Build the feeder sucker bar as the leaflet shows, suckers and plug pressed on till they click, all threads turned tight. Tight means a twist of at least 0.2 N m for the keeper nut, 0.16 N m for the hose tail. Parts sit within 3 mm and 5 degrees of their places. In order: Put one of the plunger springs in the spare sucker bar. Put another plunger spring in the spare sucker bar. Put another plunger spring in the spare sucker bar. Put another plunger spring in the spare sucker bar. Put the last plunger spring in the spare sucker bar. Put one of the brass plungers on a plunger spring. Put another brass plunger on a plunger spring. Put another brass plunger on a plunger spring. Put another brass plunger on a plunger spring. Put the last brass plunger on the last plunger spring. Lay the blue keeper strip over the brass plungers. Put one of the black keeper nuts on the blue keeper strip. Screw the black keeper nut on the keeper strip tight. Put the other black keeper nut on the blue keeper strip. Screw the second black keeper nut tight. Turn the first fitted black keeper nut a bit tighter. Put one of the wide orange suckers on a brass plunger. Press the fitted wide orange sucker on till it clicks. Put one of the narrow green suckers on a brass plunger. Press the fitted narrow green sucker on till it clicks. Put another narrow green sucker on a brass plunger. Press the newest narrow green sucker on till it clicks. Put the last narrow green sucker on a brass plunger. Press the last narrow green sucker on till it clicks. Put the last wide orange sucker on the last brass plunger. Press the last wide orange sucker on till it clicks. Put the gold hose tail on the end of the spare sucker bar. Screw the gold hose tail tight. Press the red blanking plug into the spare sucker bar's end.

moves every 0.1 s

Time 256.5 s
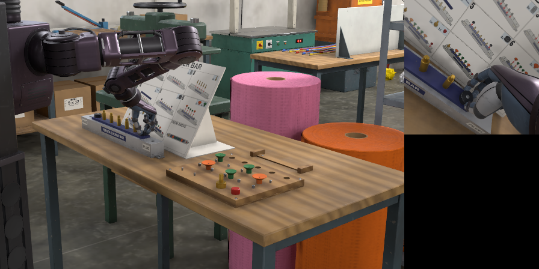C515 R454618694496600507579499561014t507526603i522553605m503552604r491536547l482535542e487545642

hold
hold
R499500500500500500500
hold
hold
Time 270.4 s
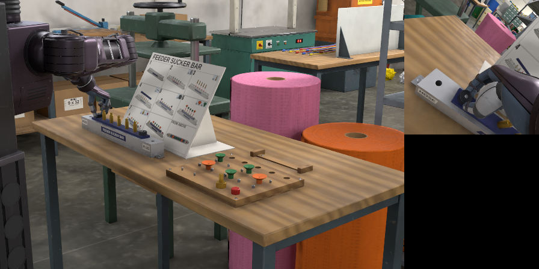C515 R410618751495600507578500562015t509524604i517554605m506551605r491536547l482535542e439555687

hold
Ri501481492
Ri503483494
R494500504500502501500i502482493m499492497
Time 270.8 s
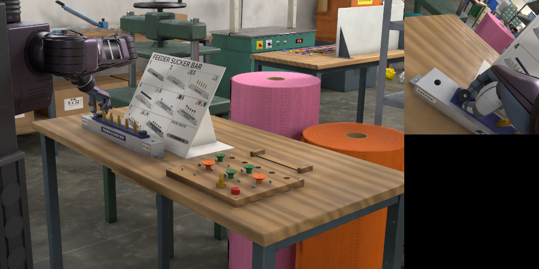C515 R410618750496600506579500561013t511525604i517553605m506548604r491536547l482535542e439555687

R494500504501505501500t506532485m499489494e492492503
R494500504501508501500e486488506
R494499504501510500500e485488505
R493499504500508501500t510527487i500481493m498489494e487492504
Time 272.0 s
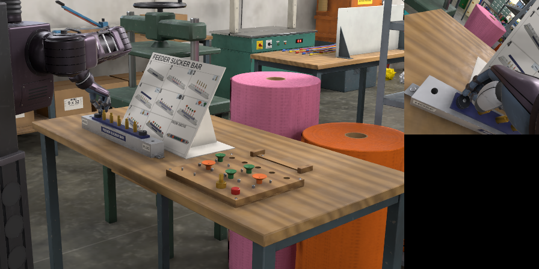C515 R410615752496600507587500549000t508545598i520540603m506549606r491536547l482535542e434548689

Rt505487504i501510501m500502498r500498506l501499503e500494500
Rt504473506i503525505m500512499r500498505l501498506
Rt503473506i503523504m500513500r500499507l500499504
Ri500516502m499510501
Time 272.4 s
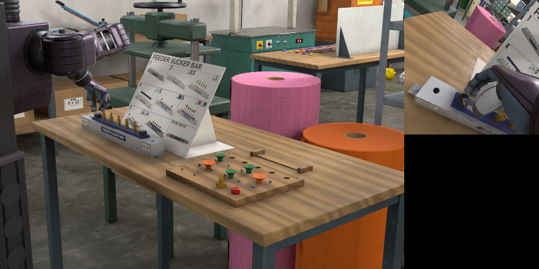C515 R409614752496600507587500550019t512525603i521555605m506558605r491534552l482534547e434547689

Rr500499502l500500501
Rr500500501l500500501
hold
Rl500500501
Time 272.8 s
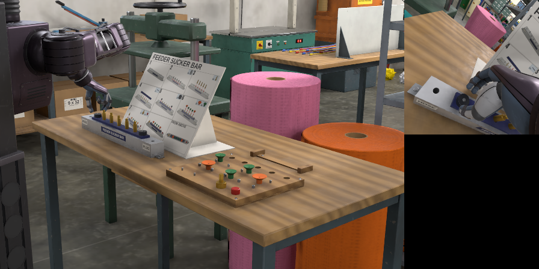C515 R409614752496600507587500550032t513517604i520562605m505561605r491534555l481534548e434547689

R499499499500499500500
R499499499500492500500
R498499500500485500500l501500501e515503496
R499499500500481500500
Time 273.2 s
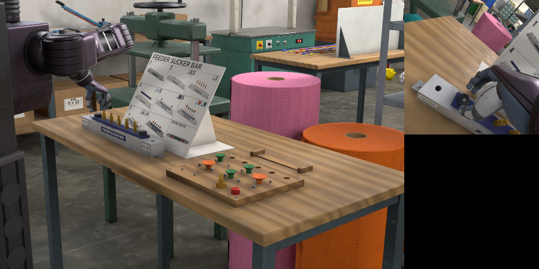C515 R409614752495600506579500561032t513517604i520562605m505561605r491534555l482534549e436547689

R500499500500480500500
R500499499501480500500l500499501
R499500499500480500500
R499500499500481500500
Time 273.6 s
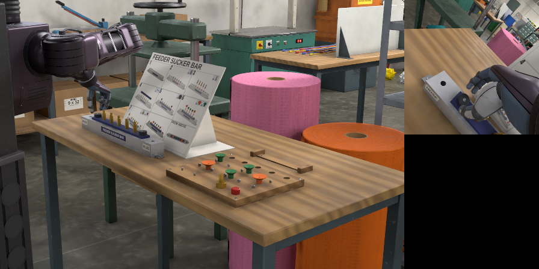C515 R409614752494600504559500580032t513517604i520562605m505561605r491534555l482533550e443547686

R500499500500480500500
R500499500500480500500
R499499500500480500500e517506492
R499499499500481501500
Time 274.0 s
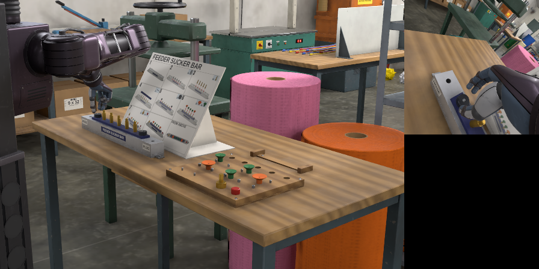C515 R409613752493600503538500592032t513517604i520562605m505561605r491534555l482533550e449547684

R499500499500481501500
R499500499500480500500
R499500500500480500500
R500500500500480500500e508496496
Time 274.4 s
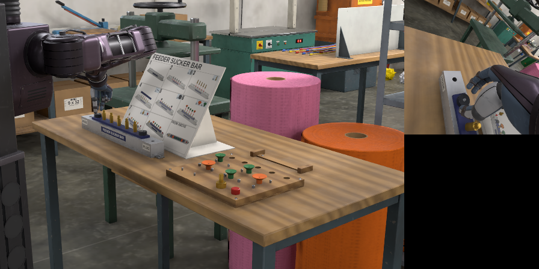C515 R409614751492600500511500599032t513517604i520562605m505561605r491534555l482533550e454548681

R500501500500480500500
R499507499500480500500
R499515499500482500500
R499512499500488500500
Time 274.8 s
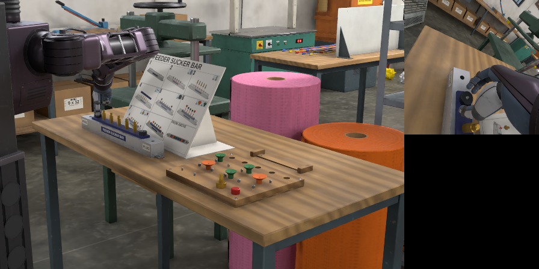C515 R409617751492600498482500598032t513517604i520562605m505561605r491534555l482533550e456549680

hold
hold
hold
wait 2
R498500500
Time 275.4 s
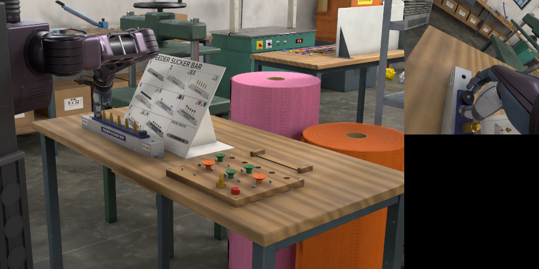C515 R409618751492600498480501598032t513517604i520562605m505561605r491534555l482533550e456550680

hold
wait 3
Rt500505500i500496500m500495500
hold
Ri500496500m500495500
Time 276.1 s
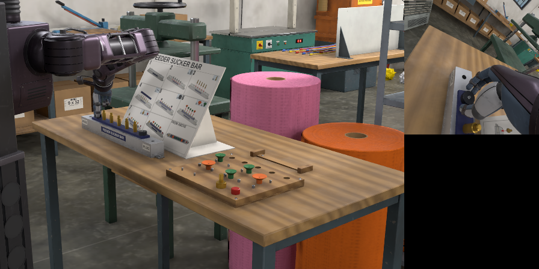C515 R409618752492600498480501598026t513520604i520559605m505558605r491534555l482533550e456550680

Rt500504500i500496500m500495500
Ri500496500m500495500
Rt500499500i500496500m500500499
R499499499i500495500
Rt501508498i499497499m500494498
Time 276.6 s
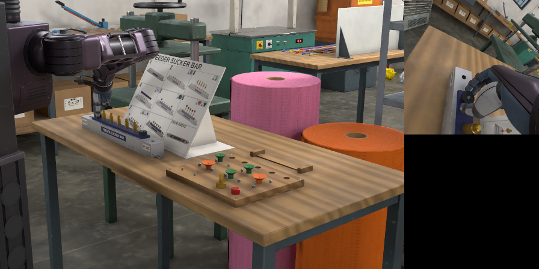C515 R409618752492600498480500598022t513521604i520554606m505556605r491534555l482533550e456550680

Rt502522493i498491497m500487496r500500498l501500498
Rt502524492i498490496m500486495
Rt502525491i499488496m500486494r500500497
Rt503526490i498487495m499485493l501500498
Rr500500498
Ri498488496r500500498l501500498
R499499500500501500500t504528489i498487496m500484493r500500498l500500498
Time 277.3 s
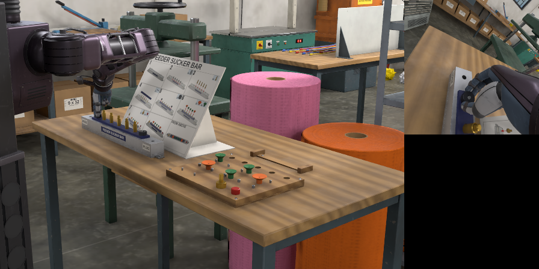C515 R409618751492600498480500598018t512524604i520554605m504554605r492534551l483533547e456550680

R499499500501504500500t504531486i498485494m500483492r500500498l500500498
R499499500501508500500t505534483i497484493m500481490r500500498l500500498
R499499499500510500500t504528488i498488495m500485493r500501498
R499499499500510500500t504526490i498489496r500501498l500501498
